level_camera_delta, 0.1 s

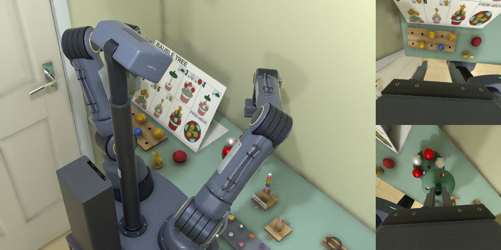R 263 1230 1234, -1 100 -1, 100 1 -7, 17. L -192 1216 1458, 0 100 0, 66 0 -75, 55. Base. Camera 1497, 1 70 71, 100 -2 0

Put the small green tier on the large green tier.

R469497531501490499483 L500500500 B500500500
